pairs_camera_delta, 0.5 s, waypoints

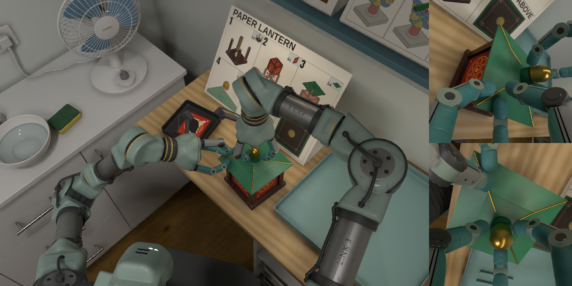R 102 24 1023, 9 56 83, 84 -49 24, 32, tips 0 -24 147, 21 13 147, -21 12 147. L 30 32 1055, 88 10 47, 43 -58 -69, 14, tips 0 15 146, 13 -8 146, -13 -8 146. Base. Camera 1033, -8 -55 -83

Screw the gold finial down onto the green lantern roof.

R: position x=+0 y=-1 z=+1 rotation rx=-2.6 ry=-17.7 rz=-26.6 grip=-23 thumb thumb_x=+0 thumb_y=+5 thumb_z=-1 index index_x=-3 index_y=-2 index_z=-1 middle middle_x=+5 middle_y=-3 middle_z=+0 | L: position x=+1 y=+3 z=+5 rotation rx=-0.2 ry=-0.4 rz=+0.3 grip=+11 thumb thumb_x=+0 thumb_y=+0 thumb_z=+0 index index_x=+1 index_y=-1 index_z=+1 middle middle_x=-4 middle_y=-19 middle_z=+3 | base forward=+0 left=+0 turn_left=+0.0
